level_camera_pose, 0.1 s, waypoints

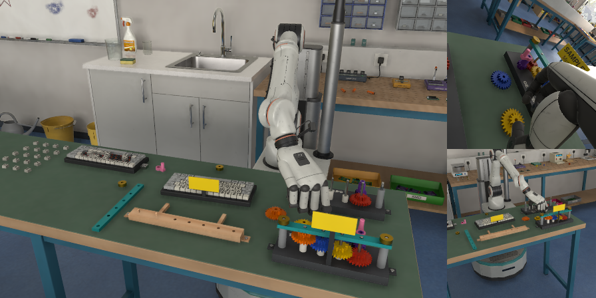R 230 617 918, 3 100 -3, 42 -4 -91, 24, tips 23 35 155, 24 98 157, 9 62 105, -14 57 94, -31 55 85. Base. Camera 1513, 0 41 91, 100 0 0
R557654480503600497542496409024t500500500i500500500m500500500r500500500l500500500 B500500500

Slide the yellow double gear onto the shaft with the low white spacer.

R556657479502600496543496410024i500499500
